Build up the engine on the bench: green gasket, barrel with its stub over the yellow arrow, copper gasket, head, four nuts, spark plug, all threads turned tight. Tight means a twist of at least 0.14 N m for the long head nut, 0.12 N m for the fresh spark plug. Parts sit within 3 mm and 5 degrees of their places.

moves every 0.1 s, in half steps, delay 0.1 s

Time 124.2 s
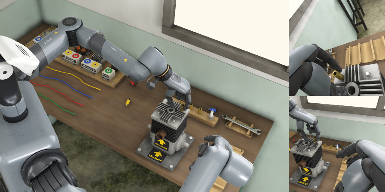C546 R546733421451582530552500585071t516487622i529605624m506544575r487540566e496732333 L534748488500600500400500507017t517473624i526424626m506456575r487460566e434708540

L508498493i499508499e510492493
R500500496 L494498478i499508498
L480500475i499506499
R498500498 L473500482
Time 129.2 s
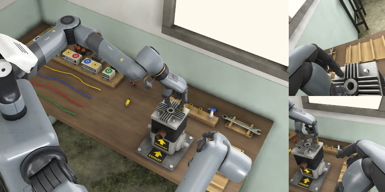C546 R545732423451582530552500586071t516487622i529605624m506544575r487540566e497731334 L530747485501600500400501506015t516473623i526428626m506456575r487460566e433707541

R501500510 L512502525500498500500i499510499
R497496510 L516500529i498518498
R498498504 L524500520i498517498
L527500508i498515498
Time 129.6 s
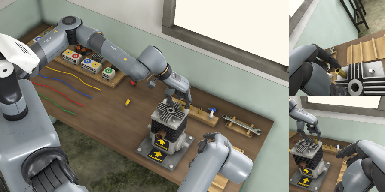C546 R545732423451582530552500585071t516487622i529605624m506544575r487540566e497731334 L534748489500600500400500505018t517474623i526422626m506456575r487460566e433708541

L515500493i499511498
L499500484i500503500
R498498498 L482498479i500499500
L472498480
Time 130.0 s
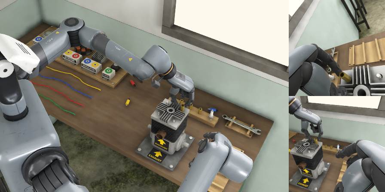C546 R546732424451582530552500586071t516487622i529605624m506544575r487540566e497731334 L537748489500600500400500505011t517473623i525436624m506456575r487460566e435708539

L469500484
L481502489i499509499
R496498498 L520500500i499511499
L547500508i500504500
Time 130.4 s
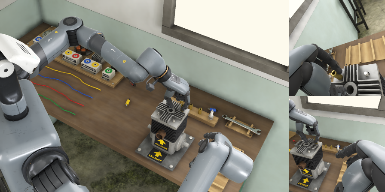C546 R546732423451582530552500586071t516487622i529605624m506544575r487540566e497731334 L532748486500600500400500505013t516473623i525432625m506456575r487460566e434708540

L535502507
hold
Li500499500
hold
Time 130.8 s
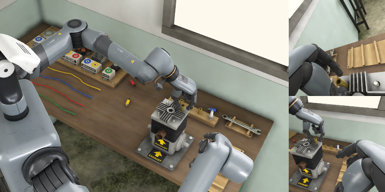C546 R546733423451582530552500586071t516487622i529605624m506544575r487540566e497731334 L539748487500600500400500505011t517474623i525436625m506456575r487460566e438708537

L500500500i500499500
hold
L502488504t500499500
L501466510500502500500e498476500
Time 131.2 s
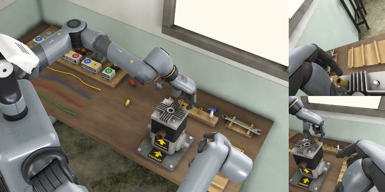C546 R546732423451582530552500586071t516487622i529605624m506544575r487540566e497731334 L539748487500600500400500505012t517473623i525435625m506456575r487460566e438708537

L503460538500506500500
L510474575500510500500
L516490601500512500500
L517498609498512500500
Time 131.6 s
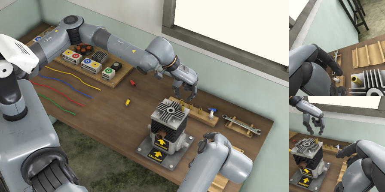C546 R545732423451582530552500586071t516487622i529605624m506544575r487540566e497731334 L540742495500600500400500509011t517473623i525435625m506456575r487460566e436705539

L514508607500512500500
L514522599500512500500
L513542589500512500500
L510568575500510500500e500528502
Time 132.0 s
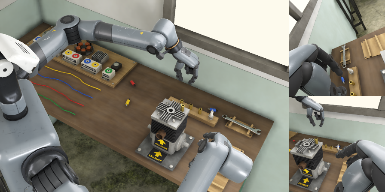C546 R545732423451582530552500586071t516487622i529605624m506544575r487540566e497731334 L543743519500600500402500519011t517473623i525435625m506456575r487460566e432707541

L508586554502506498500e504534500
L505598534502504500500e500536498
L501604518
L500604506
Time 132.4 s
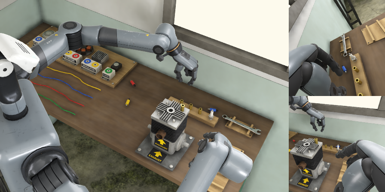C546 R546732423451582530552500586071t516487622i529605624m506544575r487540566e497732334 L545762532499600500403499524011t517473623i525435625m506456575r487460566e433714541

L500590500
L498570498
L500542500
hold
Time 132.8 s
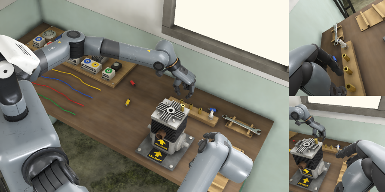C546 R546732423451582530552500586071t516487622i529605624m506544575r487540566e497732334 L545781532499600500403499525011t517473623i525435625m506456575r487460566e434724539

hold
L498498500
hold
hold
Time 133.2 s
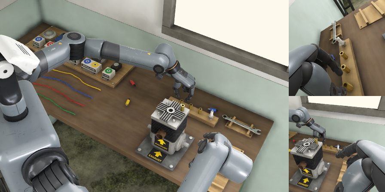C546 R546732423451582530552500586071t516487622i529605624m506544575r487540566e497732334 L545783532499600500403499525011t517473623i525435625m506456575r487460566e434725539

hold
L500516502500500498500
L500532504
L500536502
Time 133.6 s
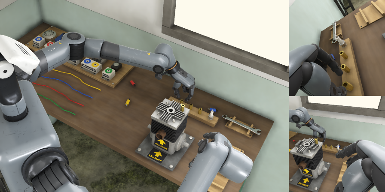C546 R546732423451582530552500586071t516487622i529605624m506544575r487540566e497732334 L545785533500600500403500525011t517473623i525435625m506456575r487460566e434725539

L500526502
L500512500
L498504498
hold
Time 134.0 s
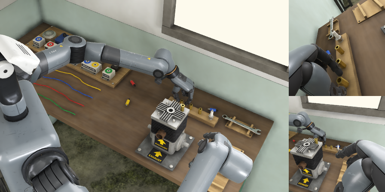C546 R546732423451582530552500586071t516487622i529605624m506544575r487540566e497732334 L545790533500600500403500525011t517473623i525435625m506456575r487460566e434728538

hold
Li500502500
Lt500496500i499505500
L500498500
Lt500496500i499506500
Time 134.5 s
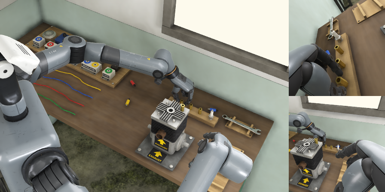C546 R546732423451582530552500586071t516487622i529605624m506544575r487540566e497732334 L545791533500600500403500525009t517472623i525437625m506456575r487460566e434728538

Lt500497500i499506500
Lt500497501i499506500
Lt501500500i500502499
Lt501495498i500505497m500500499r500500499
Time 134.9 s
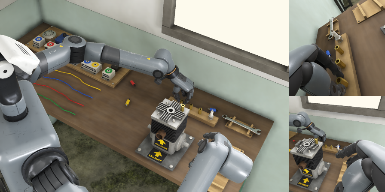C546 R546732423451582530552500586071t516487622i529605624m506544575r487540566e497732334 L545790533500600500403500525003t516468624i524443626m506456575r487460566e434728538

Lt501490497i499509496m500500497r500500497
Lt501488496i499511496
L500500500m500500497r500500497
Li499511496m500500497r500500497
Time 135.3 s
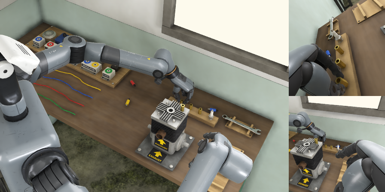C546 R546732423451582530552500586071t516487622i529605624m506544575r487540566e497732334 L545791533500600500403500525001t516467623i524444625m506456572r487460564e434728538

Lm500500497r500500497
Lt503490498m500500497r500500497
hold
Lm500500497r500499497
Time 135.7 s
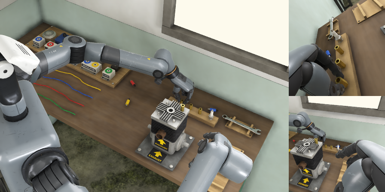C546 R546732423451582530552500586071t516487622i529605624m506544575r487540566e497732334 L545791533500600500403500525000t515467623i524444625m506456568r487460560e434728538

hold
L500494500m500500497
L500484500r500499499
L500458500
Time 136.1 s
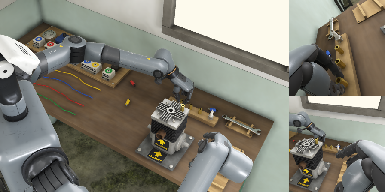C546 R546732423451582530552500586071t516487622i529605624m506544575r487540566e497732334 L545790533500600500403500525000t515467623i524444625m506456565r487459558e434728538

L500428500
L500408500
L500400500e497454508
L500394502e500450506
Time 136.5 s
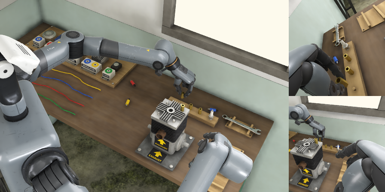C546 R546732423451582530552500586071t516487622i529605624m506544575r487540566e497732334 L545776533500600500403500525000t515467623i524444625m506456564r487458557e433723540

L500394498t504489497m500499499r500499499e500450504
L497398490500494500500
L494400478500488502500
L489414463500478500500
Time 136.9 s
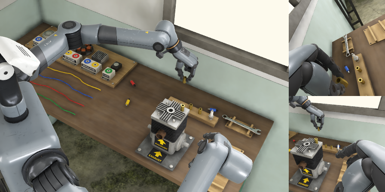C546 R545733423451582530552500586071t516487622i529605624m506544575r487540566e497733334 L545756533501600500403501524001t516467623i524444625m506455564r486457556e432712541

L486438451500468500500
L486462445500464500500
L486478443500464500500
L486490443498462502500
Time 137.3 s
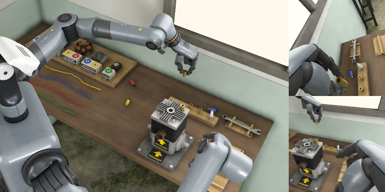C546 R545732423451582530552500586071t516487622i529605624m506544575r487540566e497733334 L542739522501600501400501501001t516467623i524444625m506455563r486457556e431705542

L484496443498462502500
L484498443500464500500
L484500443500464500500
L486500443500464500500
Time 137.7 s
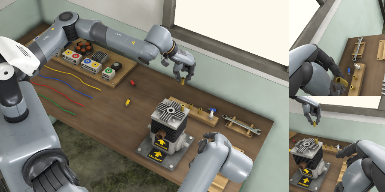C546 R546732423451582530552500586071t516487622i529605624m506544575r487540566e497733334 L539737510501600500404501473001t516467623i524444625m506455563r486457556e432702540

L486500443500464500500
L485500441500462502500
L483500441500462502500e540486467
L484500443500464500500e537482465
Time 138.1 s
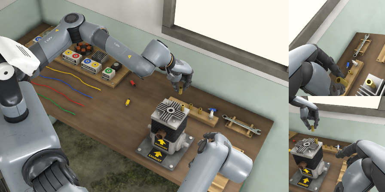C546 R546732423451582530552500586071t516487622i529605624m506544575r487540566e497733334 L536737497501600500415501447001t516467623i524444625m506455563r486457556e439701535

L484500443500464500500
L484502443500464502500
L486500443500464502500
L486508443500464500500e536482449
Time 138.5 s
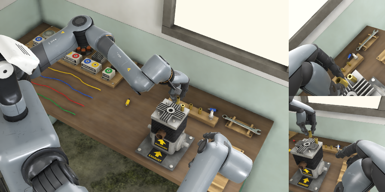C546 R545732423451582530552500586071t516487622i529605624m506544575r487540566e497732334 L532737484500600500434501425001t516467623i524444625m506455563r486457556e448698527

L484516445500466500500e530468448
L489524465500476500500e517468463
L495528486500490500500e507486483
L500520498e502500496
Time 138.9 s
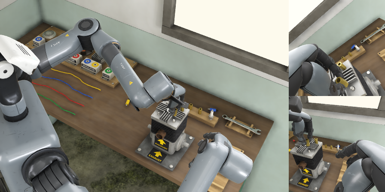C546 R546732423451582530552500586071t516487622i529605624m506544575r487540566e497732334 L529741473501600501453501412001t516467623i524444625m506455563r486457556e454693517

hold
hold
L498500500
L498500500
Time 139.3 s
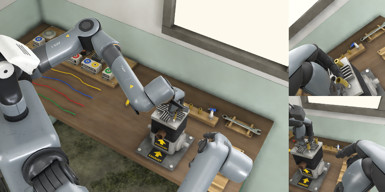C546 R546732423451582530552500586071t516487622i529605624m506544575r487540566e497732334 L529744473500600501454501411001t516467623i524444625m506455563r486457556e454693516

hold
hold
hold
L500500500
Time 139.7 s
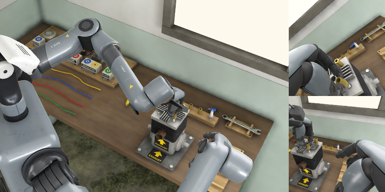C546 R546732423451582530552500586071t516487622i529605624m506544575r487540566e497732334 L529744473500600501454501411001t516467623i524444625m506455563r486457556e454693516

L500504500502500500500
L500510502
L500512502
L500510500
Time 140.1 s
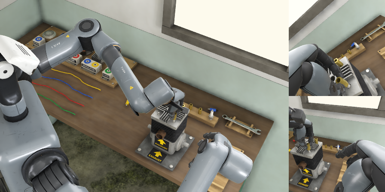C546 R546732423451582530552500586071t516487622i529605624m506544575r487540566e497732334 L529745473500600501454501411001t516467623i524444625m506455563r486457556e454693516

L500510500
L500510500
L498510500
L498508500
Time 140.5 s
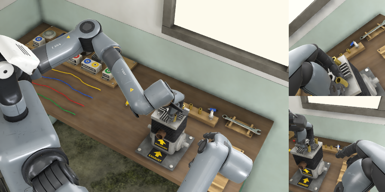C546 R546732423451582530552500586071t516487622i529605624m506544575r487540566e497732334 L529747473500600501454501411001t516467623i524444625m506455563r486457556e455695516

L500500500
L500498498
hold
hold
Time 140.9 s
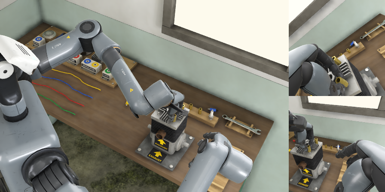C546 R546732423451582530552500586071t516487622i529605624m506544575r487540566e497732334 L529748473500600501454501411001t516467623i524444625m506455563r486457556e455695517

hold
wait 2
L502500500500532498500
L502500500500564498500
L502500502500574500500
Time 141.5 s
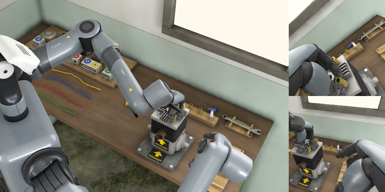C546 R546732423451582530552500586071t516487622i529605624m506544575r487540566e497732334 L529748473501600502446502416001t516467623i524444625m506455563r486457556e453695519

L504500502500574500500e456502554
L504500500498574498500
L504500500498576498500
L504498500498576500500e461508537
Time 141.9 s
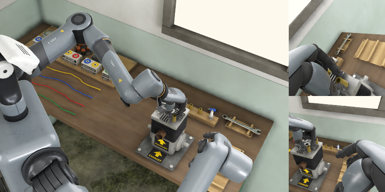C546 R545732423451582530552500586071t516487622i529605624m506544575r487540566e497732334 L530748474502600501409502459001t516467623i524444625m506455563r486457556e444696530

L502498500500570500500
L502498500500542498500t504488496i499510496
hold
L500498500498502500500
